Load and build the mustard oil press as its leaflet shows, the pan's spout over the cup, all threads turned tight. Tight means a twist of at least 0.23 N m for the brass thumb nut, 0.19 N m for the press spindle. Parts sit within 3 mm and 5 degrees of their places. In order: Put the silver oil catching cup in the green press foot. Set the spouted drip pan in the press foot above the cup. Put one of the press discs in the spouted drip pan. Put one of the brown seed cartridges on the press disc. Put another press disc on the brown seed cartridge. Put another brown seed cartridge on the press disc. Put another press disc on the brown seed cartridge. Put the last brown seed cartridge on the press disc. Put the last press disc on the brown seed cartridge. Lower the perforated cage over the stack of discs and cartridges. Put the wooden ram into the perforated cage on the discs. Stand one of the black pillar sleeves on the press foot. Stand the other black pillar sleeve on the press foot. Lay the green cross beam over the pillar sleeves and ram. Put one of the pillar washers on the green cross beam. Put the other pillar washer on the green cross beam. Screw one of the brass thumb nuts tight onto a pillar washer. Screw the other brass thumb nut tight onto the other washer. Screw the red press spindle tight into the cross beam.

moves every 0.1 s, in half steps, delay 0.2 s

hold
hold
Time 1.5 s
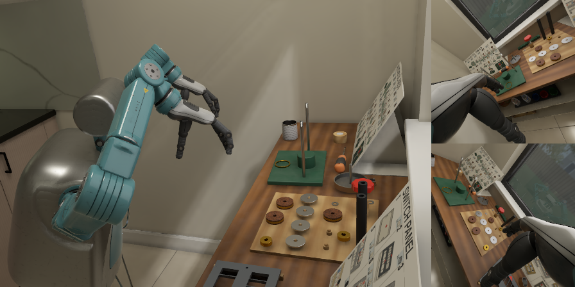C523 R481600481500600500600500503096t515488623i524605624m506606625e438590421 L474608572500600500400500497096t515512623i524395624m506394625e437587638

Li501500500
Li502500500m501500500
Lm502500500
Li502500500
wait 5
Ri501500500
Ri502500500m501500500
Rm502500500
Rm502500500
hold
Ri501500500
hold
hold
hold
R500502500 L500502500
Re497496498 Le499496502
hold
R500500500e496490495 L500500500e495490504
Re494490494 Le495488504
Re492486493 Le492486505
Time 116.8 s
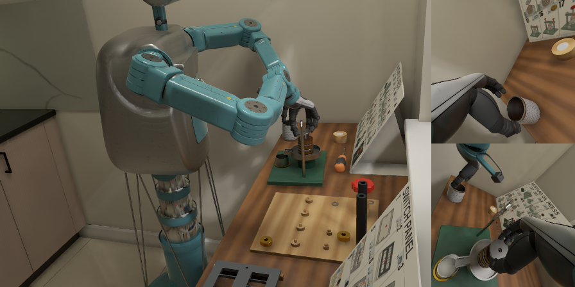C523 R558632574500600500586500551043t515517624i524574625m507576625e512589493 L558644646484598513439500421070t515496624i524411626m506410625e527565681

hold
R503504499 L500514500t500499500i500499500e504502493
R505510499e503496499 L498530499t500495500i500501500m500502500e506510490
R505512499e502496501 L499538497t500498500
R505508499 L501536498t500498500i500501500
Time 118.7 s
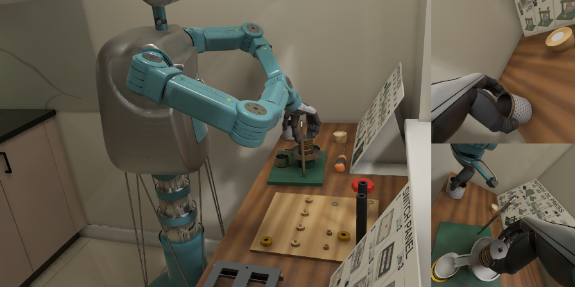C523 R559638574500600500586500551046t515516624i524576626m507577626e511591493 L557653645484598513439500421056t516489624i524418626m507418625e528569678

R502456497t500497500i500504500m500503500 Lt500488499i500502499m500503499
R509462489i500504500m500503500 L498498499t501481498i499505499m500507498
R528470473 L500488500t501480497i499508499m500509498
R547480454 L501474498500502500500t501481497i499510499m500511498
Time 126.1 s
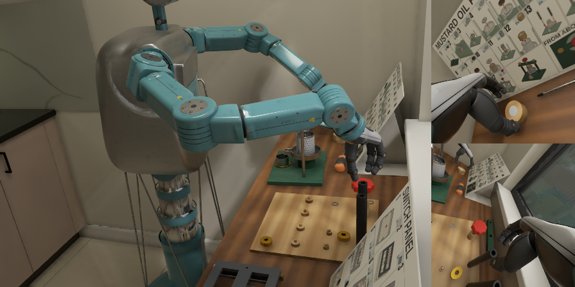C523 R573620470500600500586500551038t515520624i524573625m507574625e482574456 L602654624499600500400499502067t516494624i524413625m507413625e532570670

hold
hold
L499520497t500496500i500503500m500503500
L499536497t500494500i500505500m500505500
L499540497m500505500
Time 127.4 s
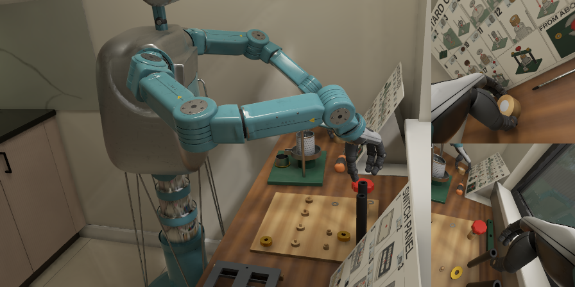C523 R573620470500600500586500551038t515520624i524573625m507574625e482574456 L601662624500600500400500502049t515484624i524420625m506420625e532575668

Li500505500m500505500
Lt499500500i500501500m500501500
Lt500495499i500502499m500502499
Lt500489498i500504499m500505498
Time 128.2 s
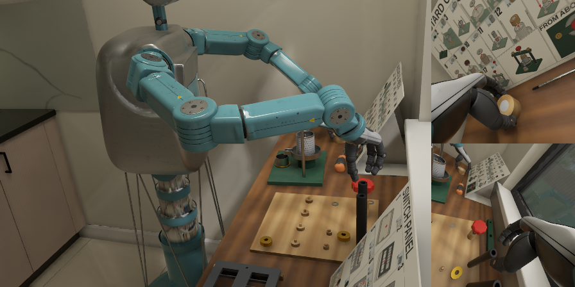C523 R573620470500600500586500551038t515520624i524573625m507574625e482574456 L601662624500600500400500502044t515482624i524424625m506423625e532575668

L501462498
L500446493e503464511
L499438474e508460498
L498438442e513464478
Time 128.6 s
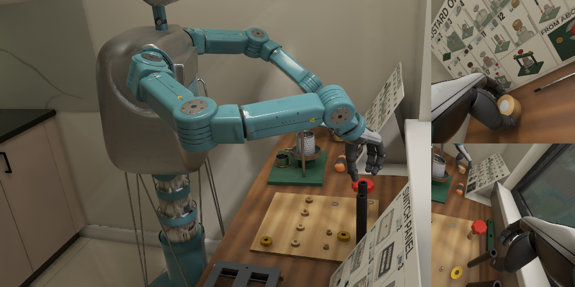C523 R573620470500600500586500551038t515520624i524573625m507574625e482574456 L601656624500600500400500502044t515482624i524424626m507423625e532571670

L494442414500500500500e516470458
L489446402
L478448402
L462450409
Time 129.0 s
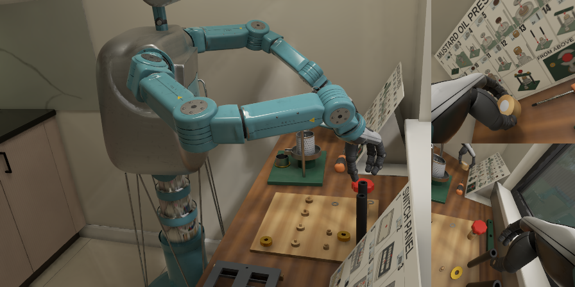C523 R573620470500600500586500551038t515520624i524573625m507574625e482574456 L601644611500600500400500502044t515482624i524424626m507423625e535564663

L447446418e508468467
L431446428e506464475
L422446436e504462479
L415450444e501466482
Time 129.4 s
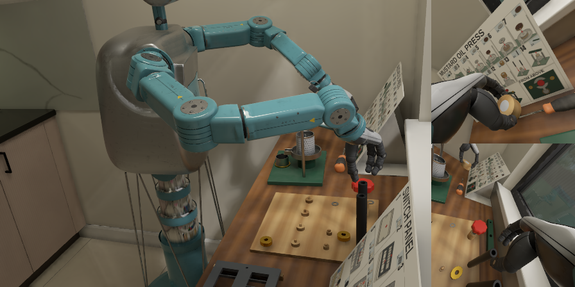C523 R573620470500600500586500551038t515520624i524573625m507574625e482574456 L592633593500600500400500502044t515482624i524424626m507423625e537558655

L412452449e501470479
L409458449e502474471
L412474452e502480466
L423498458e503494464
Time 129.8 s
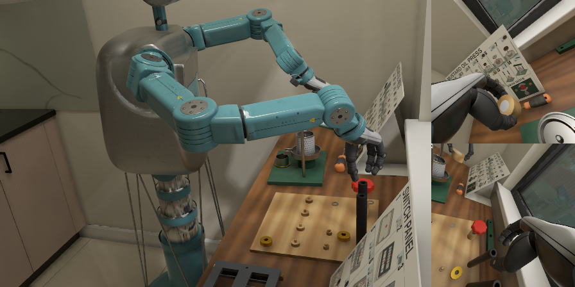C523 R573620470500600500586500551038t515520624i524573625m507574625e482574456 L576624583501600500400501502044t515482624i524424626m507423625e537553652

L445520471e503508464
L470536484
L490532494
L496518500
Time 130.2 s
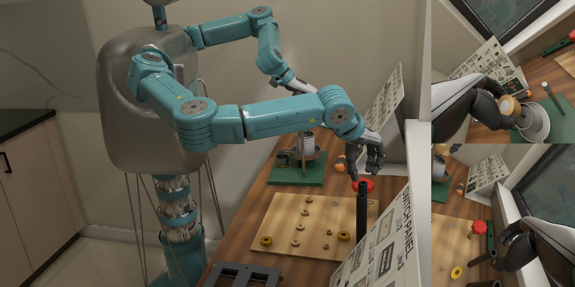C523 R573620470500600500586500551038t515520624i524573625m507574625e482574456 L560623574500600500400500502044t515482624i524424626m507423625e538553644

hold
L500500500
hold
hold
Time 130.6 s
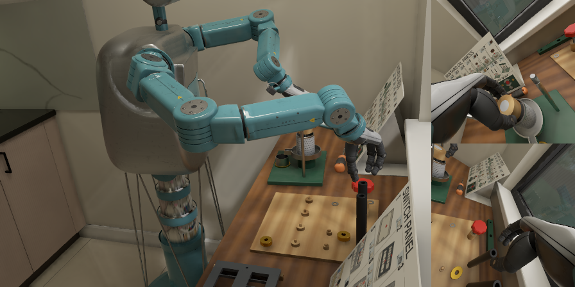C523 R573620470500600500586500551038t515520624i524573625m507574625e482574456 L559626574500600500400500502044t515482624i524424626m507423625e538554644

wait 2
R500518500t500505500i500495500m500495500 L500504500
R500534500 L501510498
R500546500i500495500 L499514497
R500544500t500503500i500499500m500499500 L499514497
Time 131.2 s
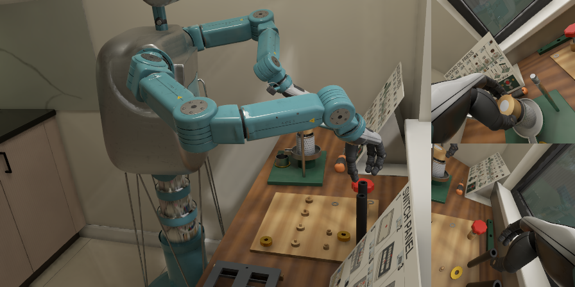C523 R573621470500600500586500551037t515521624i524573625m507573625e482574456 L559627574500600500400500502044t515482624i524424626m507423625e538554644

R499536502t500508498i499496499m500497499 L500516500
R499526502t500501500i500499500m500499500 L500518500
R500514500t500507498i500495499m500496499 L500512500
Rt500496501i501501501m500501501
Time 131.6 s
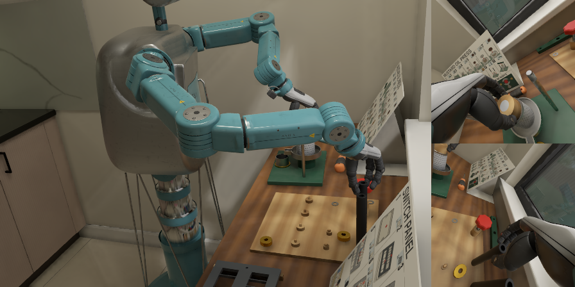C523 R573631470500600500586500551024t515529624i523567625m507568625e482578457 L559630573500600500400500502044t515482624i524424626m507423625e538557643

Rt500497501
hold
hold
Le500512504
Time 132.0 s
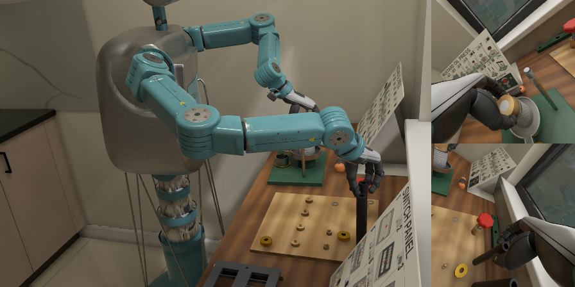C523 R573632470500600500586500551024t515528624i524566625m507567625e482578457 L559631573500600500400500502044t515482624i524424626m507423625e538557643

Le500536512
Le497558520
Le495570520
Le492568514
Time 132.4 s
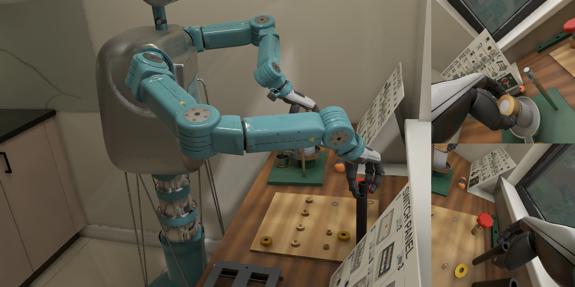C523 R573632470500600500586500551027t515526625i524567626m507568625e482578457 L559631573500600500400500502044t515482624i524424626m507423625e538564645

Le491560511
hold
hold
hold
